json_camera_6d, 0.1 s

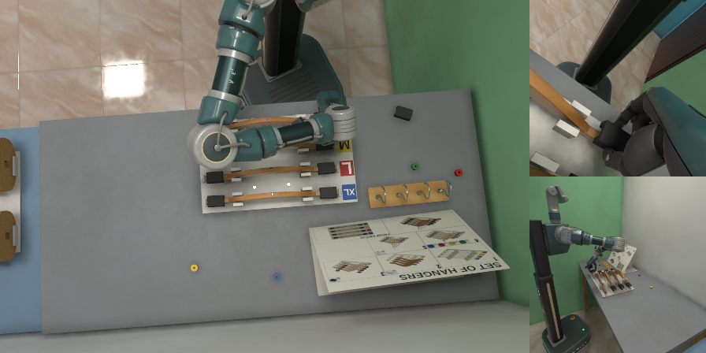R 164 -169 1307, 2 29 96, -8 -95 29, 15, tips 15 25 124, 15 66 125, 7 45 63, -10 42 56, -22 42 51. Base. Camera 2119, -1 -13 -99
{"arm": {"position": [0.164, -0.169, 1.307], "rotation": [-0.997, 0.080, -0.005, -0.078, -0.955, 0.287], "gripper": 0.015, "thumb": [0.015, 0.025, 0.124], "index": [0.015, 0.066, 0.125], "middle": [0.007, 0.045, 0.063], "ring": [-0.010, 0.042, 0.056], "little": [-0.022, 0.042, 0.051]}, "base": [0.000, 0.000, 0.000]}

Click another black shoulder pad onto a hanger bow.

{"arm": {"position": [0.164, -0.170, 1.309], "rotation": [-0.997, 0.080, -0.005, -0.078, -0.955, 0.287], "gripper": 0.000, "thumb": [0.017, 0.044, 0.119], "index": [0.018, 0.048, 0.119], "middle": [0.007, 0.044, 0.063], "ring": [-0.010, 0.042, 0.056], "little": [-0.021, 0.041, 0.051]}, "base": [0.000, 0.000, 0.000]}
